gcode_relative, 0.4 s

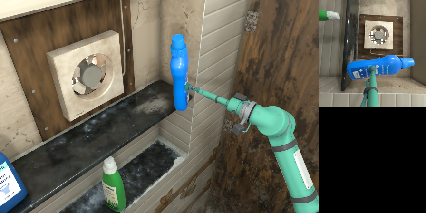R 445 343 499, 61 79 3, -18 10 98, 0. Camera -314 456 1009, 78 -2 -62, -3 -100 1

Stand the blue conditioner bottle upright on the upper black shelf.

G91 G1 X46.8 Y47.2 Z-5.0 A6.2 B7.4 C-5.8 S0.0
